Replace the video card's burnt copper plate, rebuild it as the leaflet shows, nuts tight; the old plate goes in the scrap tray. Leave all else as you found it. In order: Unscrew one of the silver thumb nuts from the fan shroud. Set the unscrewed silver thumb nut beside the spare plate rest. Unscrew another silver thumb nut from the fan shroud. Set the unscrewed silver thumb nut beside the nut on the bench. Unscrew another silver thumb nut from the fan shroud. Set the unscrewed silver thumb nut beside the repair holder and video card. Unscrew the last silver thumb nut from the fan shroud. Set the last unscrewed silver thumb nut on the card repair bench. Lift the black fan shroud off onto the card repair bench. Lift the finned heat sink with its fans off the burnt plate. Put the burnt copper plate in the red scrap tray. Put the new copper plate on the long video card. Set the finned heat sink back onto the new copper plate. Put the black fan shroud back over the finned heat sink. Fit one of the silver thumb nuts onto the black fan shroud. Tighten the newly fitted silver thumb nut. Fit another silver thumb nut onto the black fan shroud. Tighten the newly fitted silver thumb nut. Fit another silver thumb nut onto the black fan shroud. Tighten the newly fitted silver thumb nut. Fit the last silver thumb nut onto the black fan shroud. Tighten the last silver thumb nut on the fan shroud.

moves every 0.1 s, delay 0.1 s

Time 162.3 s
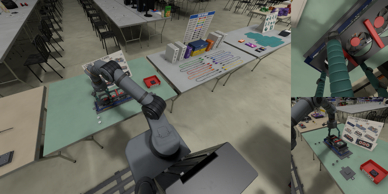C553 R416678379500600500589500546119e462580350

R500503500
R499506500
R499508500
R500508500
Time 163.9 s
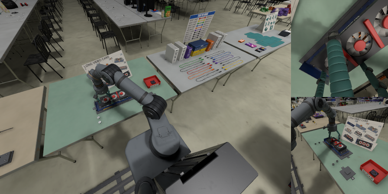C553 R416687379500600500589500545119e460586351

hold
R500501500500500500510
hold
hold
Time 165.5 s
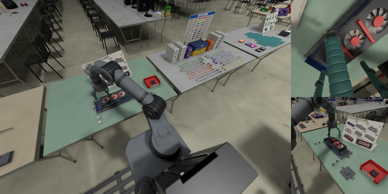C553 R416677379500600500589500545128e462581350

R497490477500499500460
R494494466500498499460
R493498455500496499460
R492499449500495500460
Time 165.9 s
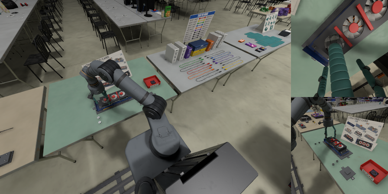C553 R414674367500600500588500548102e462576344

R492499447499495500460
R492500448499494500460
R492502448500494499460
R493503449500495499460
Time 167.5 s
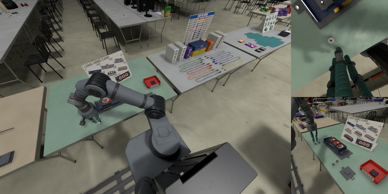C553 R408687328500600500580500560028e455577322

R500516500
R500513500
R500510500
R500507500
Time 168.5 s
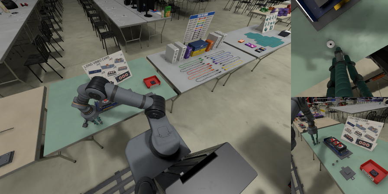C553 R408695327500600500580500560028e452583322

hold
hold
hold
hold
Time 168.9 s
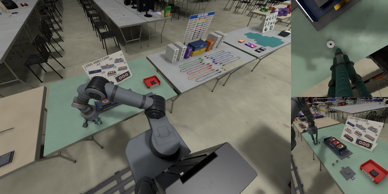C553 R408695327500600500580500560019e452583322

hold
R500500500500500500490
R500495500500498500500
R500487500500496500500
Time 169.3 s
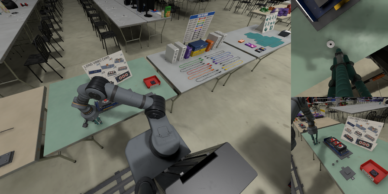C553 R408695327500600500580500560019e452583322

R500477503500486500500
R499469507500472500500
R497467515500460500500
R495473523500454500500
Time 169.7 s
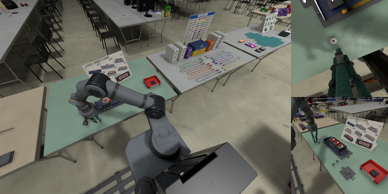C553 R408685329499600500564501577019e455577323

R494481530500451499500
R493489533500450499500
R493494535500449500500
R493497535500449501500
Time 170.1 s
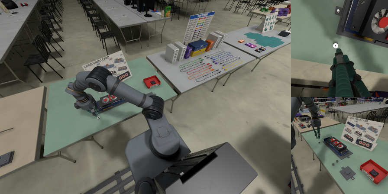C553 R406676341500600500498500600018e455574329

R493500536500452501500
R493502537501455501500
R494506531501463500500
R495510520501474500500
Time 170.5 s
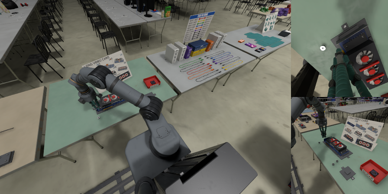C553 R403676357500600499433500574018e453579337

R497510510501486501500
R499505503501494501500
hold
R500499500500500500500
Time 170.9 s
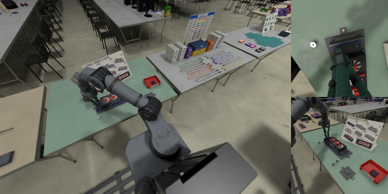C553 R402679362500600500416500554018e451583340

hold
hold
R501505499
R502509499
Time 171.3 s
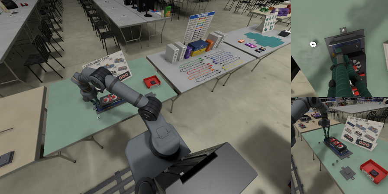C553 R402679362500600500416500554018e451583340

R501511499
R500510500
R500509500
R500506500
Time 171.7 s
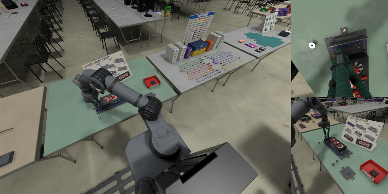C553 R402683362500600500416500554018e450585340

R500505500
R500505500
R500506500
R500505500
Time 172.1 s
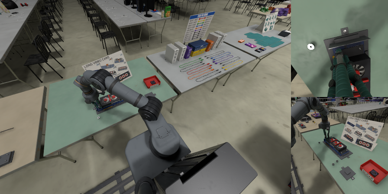C553 R402686362500600500416500554018e450586340

R500503500
hold
hold
R500501500500500500510
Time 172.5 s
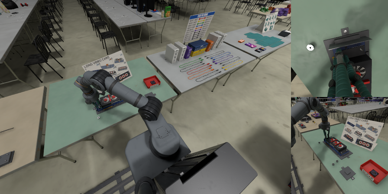C553 R402687362500600500416500554018e450587340

R500501500500500500506
hold
hold
R500498500
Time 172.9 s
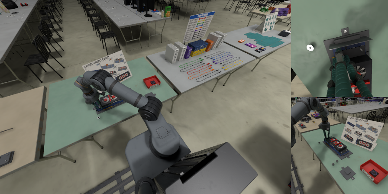C553 R402687362500600500416500554025e450587340

R500494500
R500492500e503500500
R500492500e502500500
R500494501
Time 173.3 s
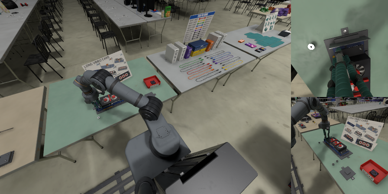C553 R402684362500600500416500554025e450586340

hold
hold
hold
R500500500500500500486
hold
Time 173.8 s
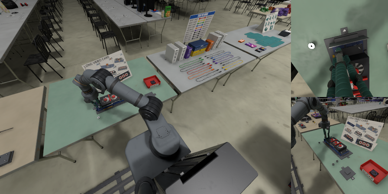C553 R402683362500600500416500554025e451585340

hold
hold
hold
hold
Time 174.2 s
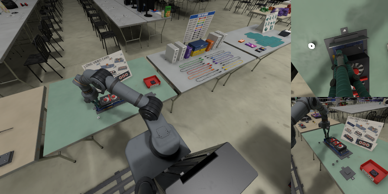C553 R402683362500600500416500554011e451585340

R500502500
R500507500
R500508500500513500500
R500506500500536500500
R500507500500552499500
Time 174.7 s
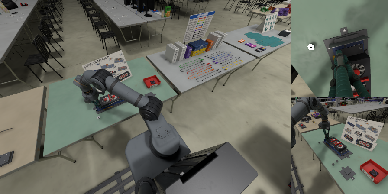C553 R401684362500600500420499560011e450586340

R500507500499557499500
R500508500499558500500
R500508500500558500500
R500508500500558499500
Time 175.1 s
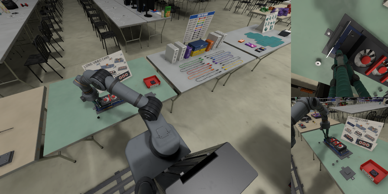C553 R401684362499600500488500599011e450586341

R500508500500558499500
R500508501500558499500e501507501
R500508501499558500500e501507503
R501508501499558500500
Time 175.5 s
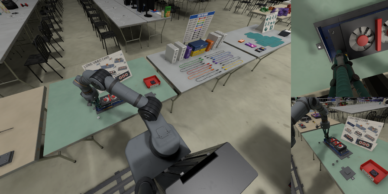C553 R401684362500600501567500574011e450586340

R501508501500558499500
R501508500500558499500
R501508500500558499500
R501508500500558499500
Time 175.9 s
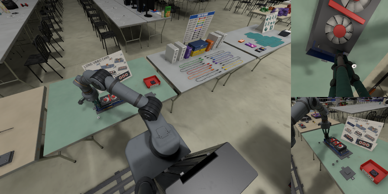C553 R401685362499600500600501498011e450586341

R501508500500558499500
R501508500500558499500
R501508500499558499500e501507502
R501508500499558499500
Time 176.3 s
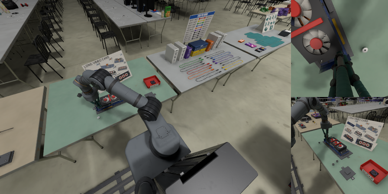C553 R401685362499600500563501423011e449586340

R501508500500558499500
R501508500500558499500
R501508499500558499500
R501505499500545499500
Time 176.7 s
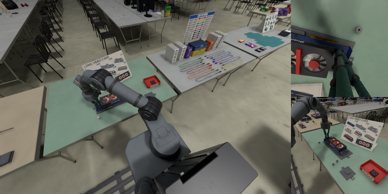C553 R401684363499600500483500401011e450586341

R501500499500522499500
R501497499499493499500
R500497500499464500500
R500498501500446500500
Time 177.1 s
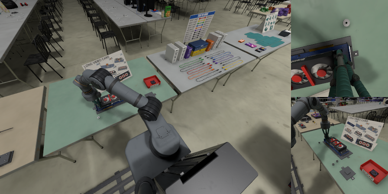C553 R402684362500600500451500413011e450585340

R500500500500441500500
R500501500500440500500
R500501500500440501500
R500500500499440501500
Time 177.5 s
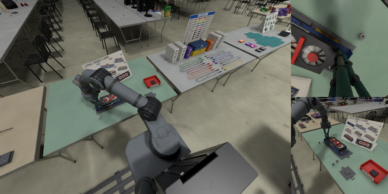C553 R402684362500600500533500406011e450585340

R500500500499440500500
R500500500500441500500
R500500500500440500500e502503500
R500500500500440501500
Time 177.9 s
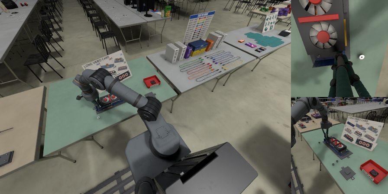C553 R402684362500600500594500466011e450585340

R501500500499440500500
R500500500499440500500
R499501500500440500500
R500500500500441501500
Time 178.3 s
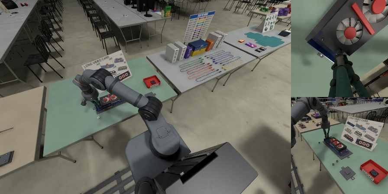C553 R402684362500600500585500553011e450585340

R500500499499440500500
R500500500500440500500
R500501500500440500500
R500500500500440500500
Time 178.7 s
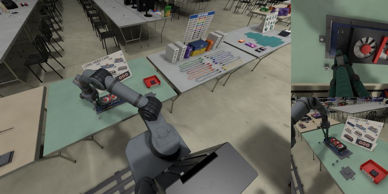C553 R402684362500600500512500599011e450585340

R500500500499440500500
R500500500499440500500
R500500500500440500500e502503500
R500500500500441501500
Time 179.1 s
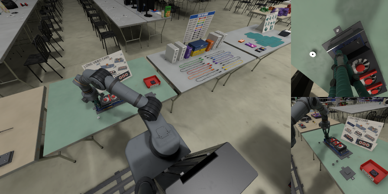C553 R402684362500600499429500571011e450585340

R500500500500441501500
R500500501500440500500
R500500500500440500500
R500503500500454500500
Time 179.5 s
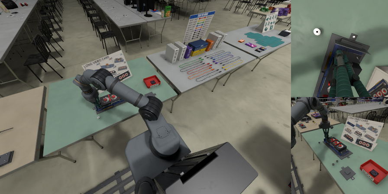C553 R402684362500600500401500489011e451586340

R500507500500477500500
R500507500
R500506500
hold
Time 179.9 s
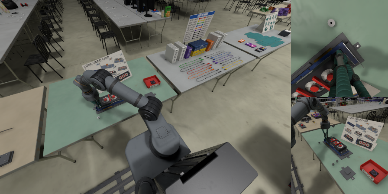C553 R401684362500600500414500449011e450586340

hold
R500506500500526500500
R500506500500550500500
R500507500500560499500
R500507500499561499500e501505501
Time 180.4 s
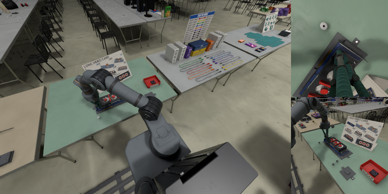C553 R401684362499600500402499482011e450586340

R500507500499562499500e501507502
R500506500500561499500
R500506500500561499500
R500507501500561500500
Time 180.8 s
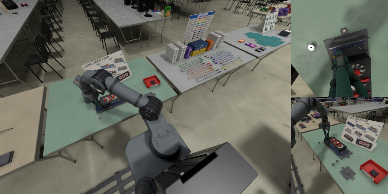C553 R401685362500600500424500565011e450587340

R501507501500562500500
R501507501499561499500
R501507500499561499500
R501507500500561499500
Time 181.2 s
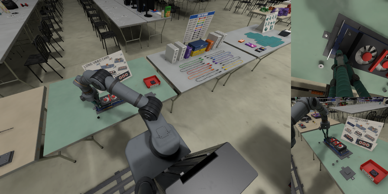C553 R401685362500600500504500600011e450586340

R501507500500561499500
R501507500500562499500e501506501
R501507500500562500500
R501506500500561500500
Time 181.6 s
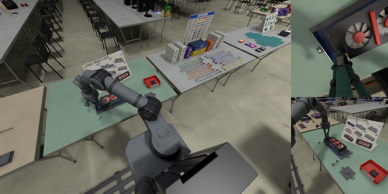C553 R401685362500600500581500559011e450586340

R501507500499561499500
R501507500499561499500
R501506500500561499500
R501506499500561499500
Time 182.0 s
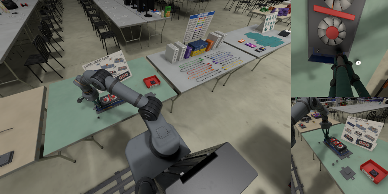C553 R401685363499600500597500474011e450586341

R501506499500561499500
R501507499500562499500
R501507499500562499500
R500507499500561499500e500506500
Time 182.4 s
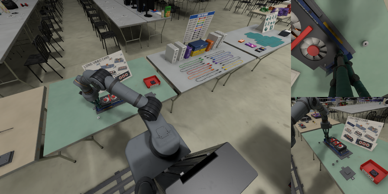C553 R401685362499600500540500408011e449586340

R500507500499561499500
R500506500499557499500
R500502500500536499500
R500498500500510499500
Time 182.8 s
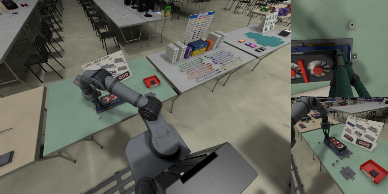C553 R401685362500600500455500411010e449586341

R500497500500478500500
R500498500500453501500
R501499499500442500500
R500500500500440500500
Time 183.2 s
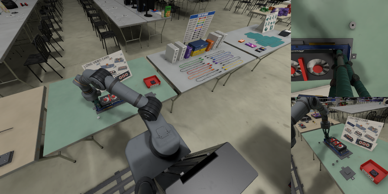C553 R402684362500600500478500403011e450585340

R499501500499440500500
R500501500499440500500
R500500500500440501500
R500500500500440501500
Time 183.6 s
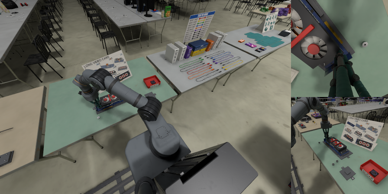C553 R402684362500600500562500422011e450585340

R501500500500441500500
R500500500500441500500
R500500500499440500500e502503501
R500500500499440500500
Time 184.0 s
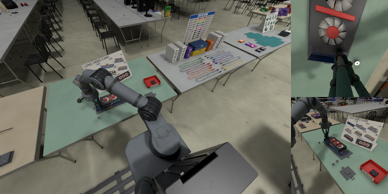C553 R402684362500600500600500499011e450585340

R500500500500440500500
R499500500500440501500
R500500500499440500500
R501500500499440500500
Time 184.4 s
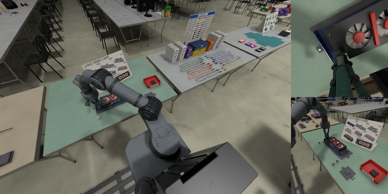C553 R402684362500600500563500578011e450585340

R500501500500440500500
R500500500500441500500
R500500499500440500500
R500500500500440500500
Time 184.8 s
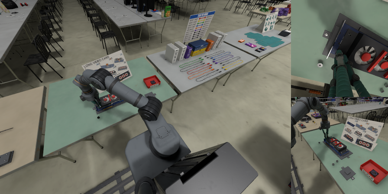C553 R402684362500600500478500598011e450585340

R500500500499440500500
R500500500499440500500e502503501
R500501500500441500500
R500500500500441501500
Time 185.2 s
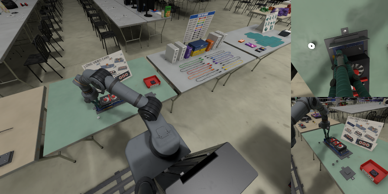C553 R402684362500600500410500543011e451585340

R500500500500440501500
R500501501500444500500
R500505500500465500500
R500508500500487500500
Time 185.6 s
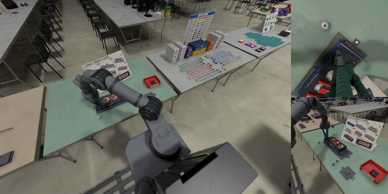C553 R402684362500600500409500459011e450586340

R500506500
hold
hold
R500507500500526499500
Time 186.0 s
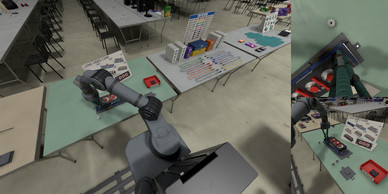C553 R401685362499600500414500449011e450586340

R500507500500551499500
R500507500500560500500
R500507500500561500500e501505501
R500507500499561499500
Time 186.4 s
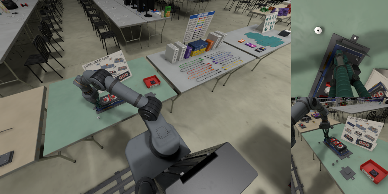C553 R401685362499600501400499505011e450586340

R500507500499561499500
R500507500500561499500
R500507500500561500500
R501507500500561500500
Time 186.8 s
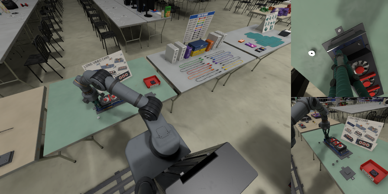C553 R401685362500600500441500581011e449587340

R501507500499561499500
R501507500499561499500e499506502
R501507500500561499500e500506501
R501507500500561500500
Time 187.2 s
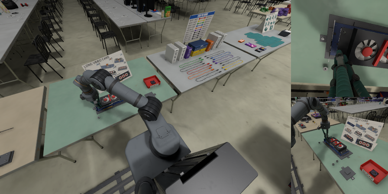C553 R401685362500600500526500596011e450586341

R501507500500561500500
R501507500499561499500
R501507500499561499500
R501507500500562499500
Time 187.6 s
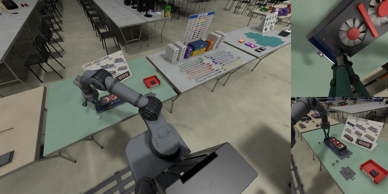C553 R401685362499600500592500540011e450586340

R501507500500562499500
R501507500500561499500e499506501
R501507500500561499500
R501507500500561499500
